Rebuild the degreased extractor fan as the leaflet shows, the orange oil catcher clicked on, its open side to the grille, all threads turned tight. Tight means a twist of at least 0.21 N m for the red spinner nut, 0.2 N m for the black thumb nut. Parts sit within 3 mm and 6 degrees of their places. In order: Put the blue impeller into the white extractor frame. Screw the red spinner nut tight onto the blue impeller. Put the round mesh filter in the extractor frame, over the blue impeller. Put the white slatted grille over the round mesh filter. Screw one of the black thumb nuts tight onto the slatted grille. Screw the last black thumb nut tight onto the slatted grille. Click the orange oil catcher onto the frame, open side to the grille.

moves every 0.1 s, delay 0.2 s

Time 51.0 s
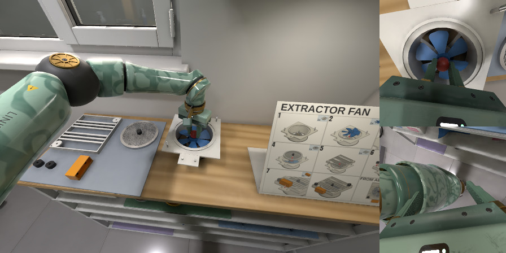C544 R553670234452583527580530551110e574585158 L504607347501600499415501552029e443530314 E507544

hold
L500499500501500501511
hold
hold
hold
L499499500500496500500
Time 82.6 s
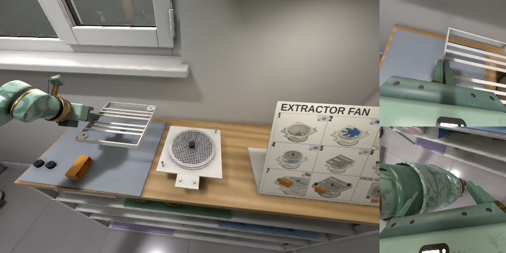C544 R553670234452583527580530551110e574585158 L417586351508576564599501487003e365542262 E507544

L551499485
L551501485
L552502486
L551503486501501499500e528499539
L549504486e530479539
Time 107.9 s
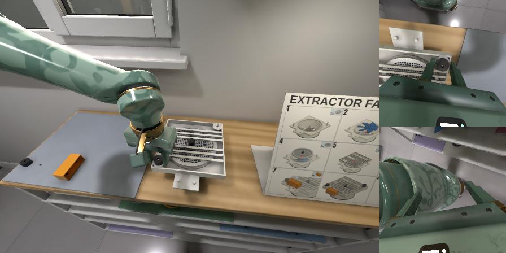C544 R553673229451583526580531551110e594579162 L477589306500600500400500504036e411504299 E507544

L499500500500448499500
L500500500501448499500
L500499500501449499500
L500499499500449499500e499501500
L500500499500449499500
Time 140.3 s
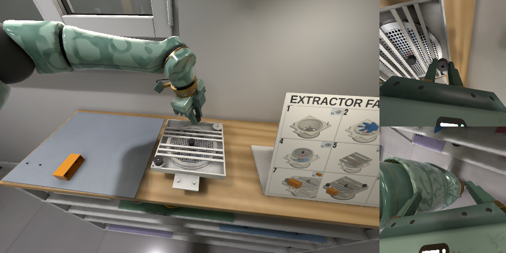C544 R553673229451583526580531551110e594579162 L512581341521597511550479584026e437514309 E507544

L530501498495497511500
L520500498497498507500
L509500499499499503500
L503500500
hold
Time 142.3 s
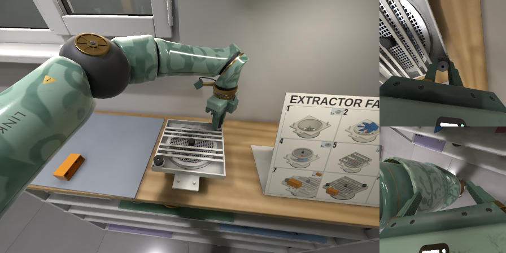C544 R553673229451583527580531551110e594579162 L525589343500600500580500560026e463521307 E507544

L499501500500552501500
L499501500500552502500
L499501500500551502500
L499501500500552502500
L499501500500553502500
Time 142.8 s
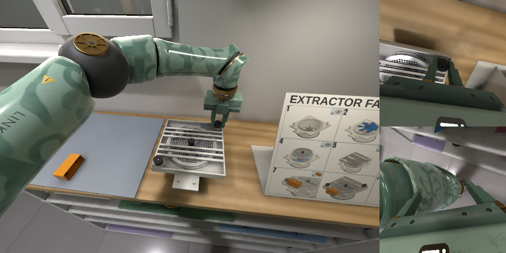C544 R553673229451583527580531551110e594579162 L525590343500600500595500467026e463521307 E507544

L498501500501552502500
L498501500501552502500
L498501500501552502500
L498501500501552502500
L498501501501552503500
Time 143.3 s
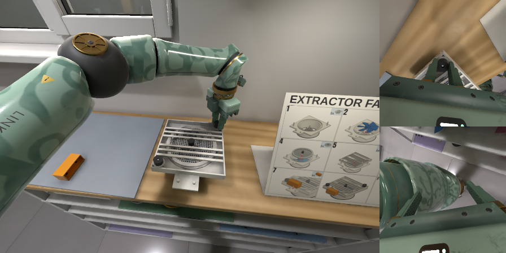C544 R552673229451583527580531551110e594579162 L525590343501600499525499403026e462521307 E507544

L498501501501552503500
L499501501501553502500
L499501501501552501500
L499501501501552501500
L499501501501552502500
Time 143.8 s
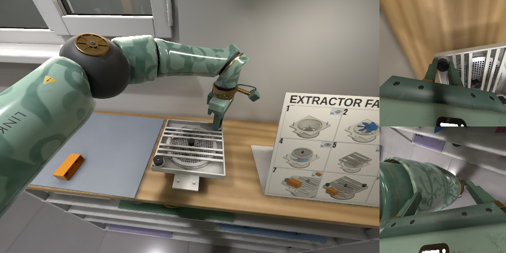C544 R552673229451583527580531551110e594579162 L525590343500600499433500425026e463521307 E507544

L499501501501552502500
L499501501500552502500
L499501501500552502500
L499501501500549502500
L499501501500530501500
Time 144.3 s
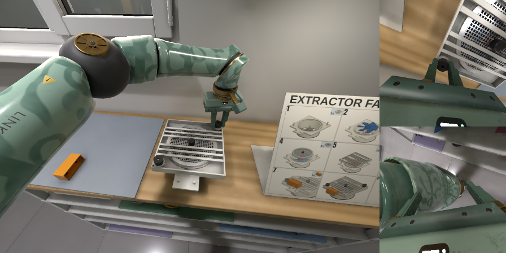C544 R553673229451583527580531551110e594579162 L525590343500600500401500514026e463521307 E507544

L499501501501511501500
hold
hold
L499501501500500501510
hold
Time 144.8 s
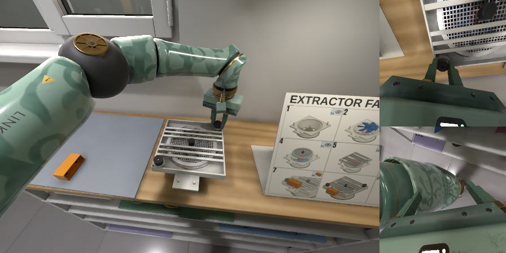C544 R553673229451583527580531551110e594579162 L525590343501600500412501548026e463521307 E507544

hold
hold
L500498499501497500500
L500499500501479500500
L500499500500459499500
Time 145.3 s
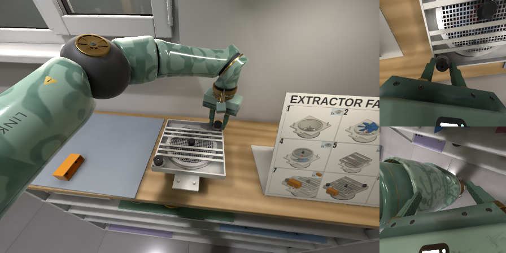C544 R553672229451583527580531551110e594579162 L525590343500600500412500548036e463521307 E507544

L500499499500450499500
L499499499500449499500
L500500500500448499500
L500500500501448499500
L500500500501449499500
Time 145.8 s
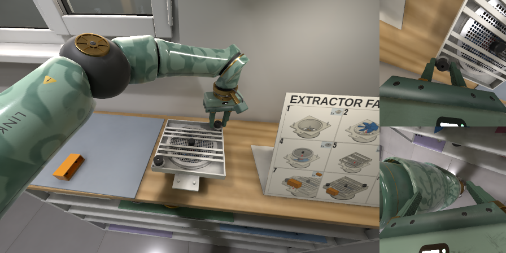C544 R553673229451583527580531551110e594579162 L525590343500600500405500470036e463521307 E507544

L500499499500449499500
L500499499500448498500
L500499500501448498500
L499499500500449499500
L500500499500449499500
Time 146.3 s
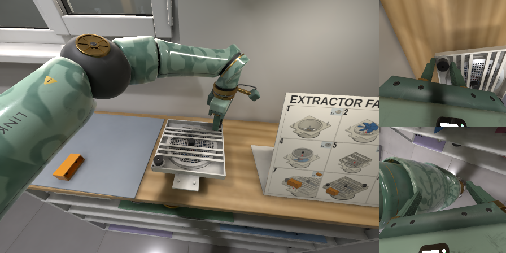C544 R552673229451583527580531551110e594579162 L525590343500600500463500407036e463521307 E507544

L500500499500449499500
L500499500500448499500
L500499500500448499500
L500500499501449499500
L499500499501449499500
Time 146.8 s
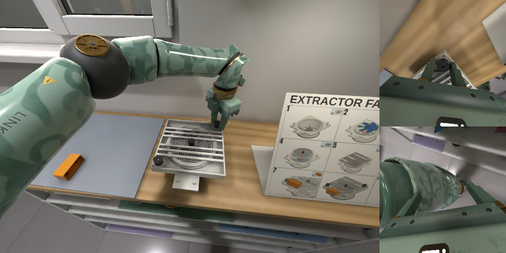C544 R553673229451583527580531551110e594579162 L525590343500600500565500424036e463522307 E507544

L499499500500448499500e501497499
L500499500500448499500
L501499499500449499500
L500499500500449499500
L499500500500449499500
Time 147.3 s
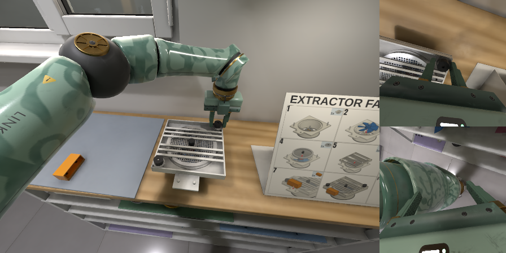C544 R552673229451583526580531551110e594579162 L525590343500600500599500511036e463521307 E507544

L500500499501449499500
L500499499501448499500
L500499500500449499500
L500499500500449499500
L500500499500448499500
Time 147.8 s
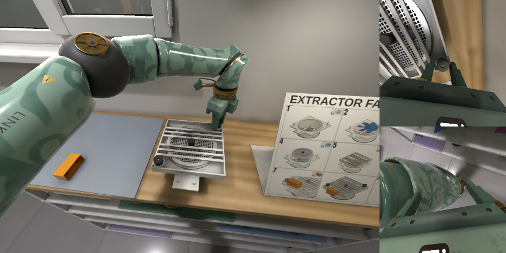C544 R553673229451583527580531551110e594579162 L525590343500600500546500589036e463521307 E507544

L500499499500452499500
L499499500500471499500
L500500500500490499500
hold
L500500499500500500464
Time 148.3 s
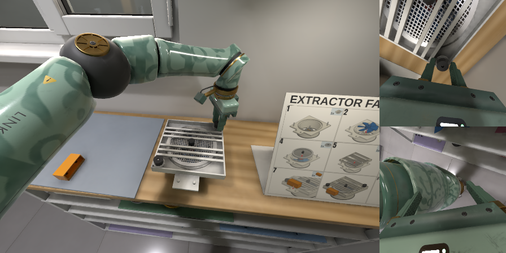C544 R553673229451583527580531551110e594579162 L525590343500600500473500596036e463521307 E507544

hold
hold
L499499500
L499499500500504500500
L499499500500522501500
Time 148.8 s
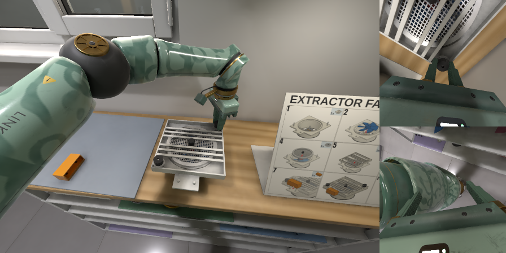C544 R553673229451583526580531551110e594579162 L525590343500600500472500596026e463521307 E507544

L499499500500541501500
L499499500500550501500
L499499500500551502500
L499499500501551502500
L499499500501552501500
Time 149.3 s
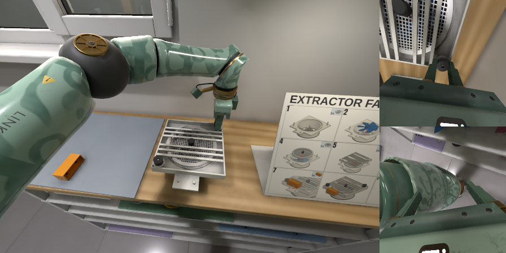C544 R552673229451583527580531551110e594579162 L525590343501600499524500597026e463521307 E507544

L499499500500552501500
L499499500501552502500
L499499500501551502500
L499499500500551501500
L499499500500552501500
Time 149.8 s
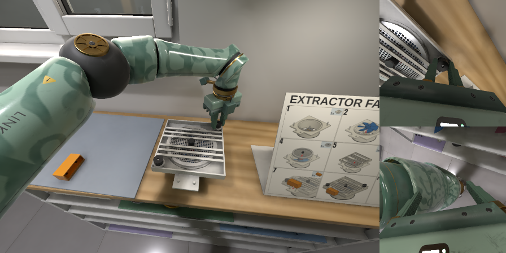C544 R552673229451583527580531551110e594579162 L525590342500600500597500525026e463521307 E507544

L499499500500552502500
L499499500500551502500
L499499500500551502500
L499499500501552502500
L499499500501552502500
